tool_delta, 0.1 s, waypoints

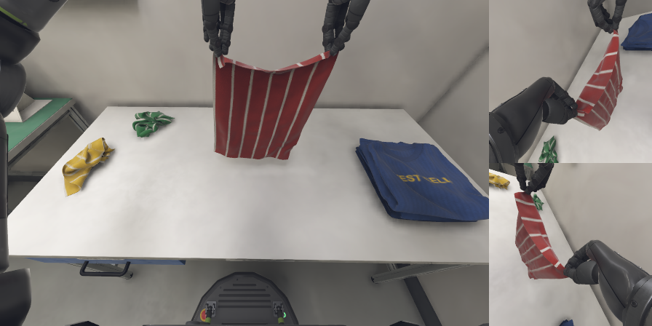R 195 134 437, 0 100 0, -58 0 82, 0, tips 17 44 124, 19 56 125, 5 51 126, -12 47 122, -28 49 109. L -50 134 437, 1 100 0, -57 1 -82, 0, tips 14 -37 125, 21 -50 126, 4 -48 126, -13 -47 122, -28 -49 109. Base. Head 0 47. Camera 1360, 0 77 64, 100 0 0

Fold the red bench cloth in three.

R497498501499500500500t502535480i501480491m500489494r500500500l500500500 L503498500500500500500t502487496i499507497m500504498r500500500l500499500 B500499500 E499500
